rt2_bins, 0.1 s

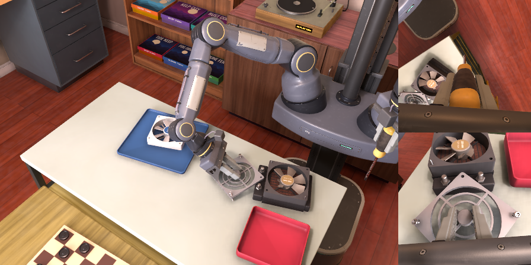R 482 -210 45, -21 75 -63, 96 28 0, 24. L 400 137 297, 0 0 -100, 64 77 0, 31. Base. Camera 1164 60 963, -60 -36 -72, -51 86 0

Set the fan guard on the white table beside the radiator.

0 128 128 128 128 128 128 232 128 128 128 128 128 128 217 128 128 128
